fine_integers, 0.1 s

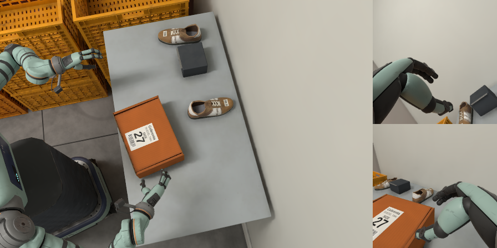R 547 -258 206, 12 73 -67, 99 0 17, 62, tips 13 2 104, 17 76 105, 4 77 105. L 534 213 254, 79 -8 -61, -61 6 -79, 52, tips 13 -7 105, 17 -72 105, 3 -72 105. Base. Camera 586 -448 1266, 13 28 -95, 90 -44 0
54699,-25761,20631,-17155,-18434,-9321,6195,1284,197,10440,1747,7606,10515,373,7697,10540,53417,21266,25436,-16058,17704,-8695,5215,1289,-681,10471,1744,-7154,10510,303,-7157,10489,0,0,0

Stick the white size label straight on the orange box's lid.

done
